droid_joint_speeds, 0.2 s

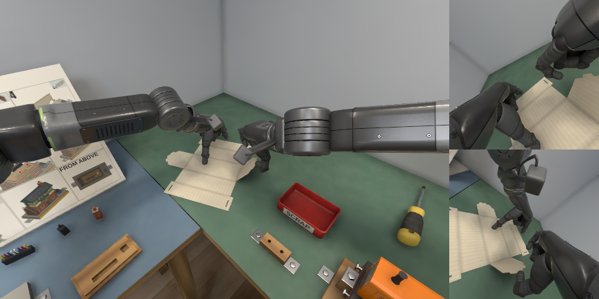R joints 125 29 -115 108 -124 46 -111, 573 -31 54, 24 4 -97, 85 47 23, 32, tips 16 15 108, 16 80 110, 6 44 74, -10 40 66, -21 39 60. L joints 110 31 -105 84 81 -41 37, 648 67 18, 5 -14 -99, -90 43 -11, 72, tips 13 13 122, 16 -104 124, 6 -44 74, -10 -40 67, -21 -39 60. Torso joints 180. Base. Head 4 30. Camera 168 5 411, 77 6 -64, 7 -100 -1

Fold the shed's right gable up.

[-0.14, -0.11, 0.22, 0.11, -0.63, 0.50, 0.96, 0.67, 0.000, 0.000, 0.000, 0.000, 0.000, 0.000, 0.000, 0.000, 0.000, 0.000, 0.000, 0.000, 0.000, 0.000, 0.000, 0.01, 0.00, 0.00, 0.00, 0.00, -0.01, 0.01, 0.40, 0.007, -0.001, 0.000, 0.000, 0.000, 0.000, 0.000, 0.000, 0.000, 0.000, 0.000, 0.000, 0.000, 0.000, 0.000, -0.002, 0.000, 0.000, 0.00, 0.00, 0.00]
